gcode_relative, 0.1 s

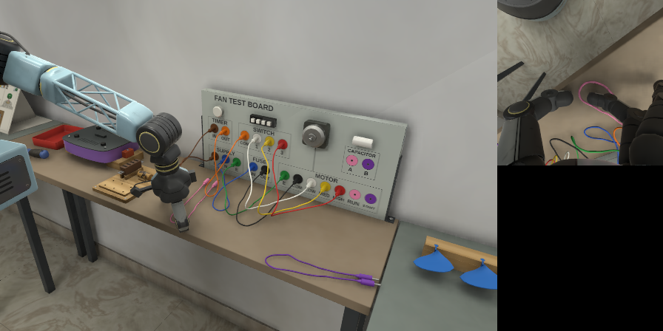R 538 -144 8, 15 -5 -99, 76 64 8, 22, tips 0 -24 158, 30 124 157, 0 22 160, -30 124 157. Camera -171 -590 601, 84 29 -45, 34 -94 2

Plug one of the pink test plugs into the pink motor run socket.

G91 G1 X0.0 Y-0.1 Z-0.8 A0.0 B0.0 C0.0 S21.7
